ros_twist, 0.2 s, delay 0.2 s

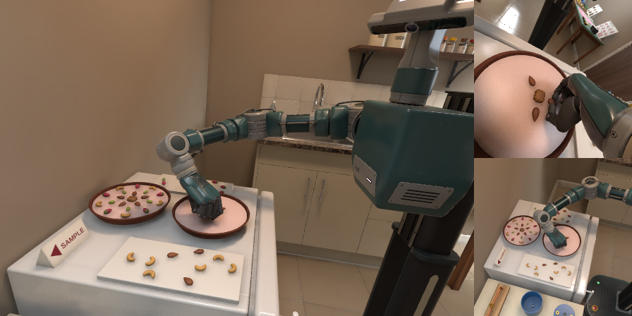R 489 -2 34, 0 -1 -100, -95 31 0, 2, tips 17 34 106, 18 57 108, 7 44 68, -10 41 60, -22 40 54. Base. Camera 369 580 432, 8 -94 -33, -99 -11 9

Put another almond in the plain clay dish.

twist: {linear: {x: 0.001, y: -0.003, z: -0.008}, angular: {x: 0.00, y: 0.00, z: 0.00}}
gripper: {position: 0.000}
thumb: {thumb_x: 0.000, thumb_y: -0.009, thumb_z: 0.006}
index: {index_x: 0.000, index_y: 0.010, index_z: 0.007}
middle: {middle_x: 0.000, middle_y: 0.000, middle_z: 0.000}
ring: {ring_x: 0.001, ring_y: -0.001, ring_z: 0.005}
little: {little_x: 0.000, little_y: 0.000, little_z: 0.000}
cmd_vel: {linear: {x: 0.000, y: 0.000}, angular: {z: 0.00}}
